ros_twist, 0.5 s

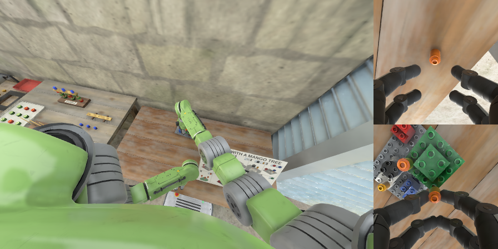R 519 148 119, 2 0 -100, -78 -62 -2, 9, tips 18 -13 145, 18 12 146, -18 6 143, -18 -4 143. L 197 115 49, -13 31 -94, -92 -40 0, 38, tips 19 27 147, 18 -27 147, -18 -27 147, -18 27 146. Base. Camera 99 20 895, 51 13 -85, 25 -97 0

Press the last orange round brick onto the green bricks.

right_twist: {linear: {x: 0.007, y: -0.003, z: -0.009}, angular: {x: 0.00, y: 0.00, z: 0.00}}
right_gripper: {position: 0.000}
right_thumb: {thumb_x: 0.000, thumb_y: 0.000, thumb_z: 0.000}
right_index: {index_x: 0.000, index_y: 0.000, index_z: 0.000}
right_middle: {middle_x: 0.000, middle_y: 0.000, middle_z: 0.000}
right_ring: {ring_x: 0.000, ring_y: 0.000, ring_z: 0.000}
left_twist: {linear: {x: 0.001, y: -0.002, z: 0.001}, angular: {x: 0.00, y: 0.00, z: 0.00}}
left_gripper: {position: 0.038}
left_thumb: {thumb_x: 0.000, thumb_y: 0.000, thumb_z: 0.000}
left_index: {index_x: 0.000, index_y: 0.000, index_z: 0.000}
left_middle: {middle_x: 0.000, middle_y: 0.000, middle_z: 0.000}
left_ring: {ring_x: 0.000, ring_y: 0.000, ring_z: 0.000}
cmd_vel: {linear: {x: 0.000, y: 0.000}, angular: {z: 0.000}}
